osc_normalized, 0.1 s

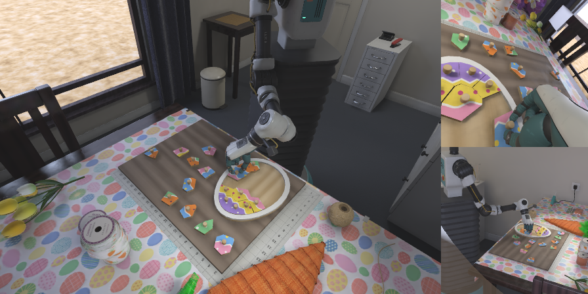R 471 -342 50, 1 -1 -100, -4 -100 1, 6, tips 15 31 124, 16 61 125, 6 44 70, -10 41 62, -21 40 56. Base. Camera 1073 -476 723, -73 9 -67, 12 99 0

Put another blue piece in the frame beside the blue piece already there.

[0.000, 0.000, 0.000, 0.000, 0.000, 0.000, 0.78, 0.000, 0.000, 0.000, 0.000, 0.007, -0.001, 0.001, 0.001, 0.012, 0.001, -0.001, 0.010, -0.002, -0.003, 0.010, 0.000, 0.000, 0.000]
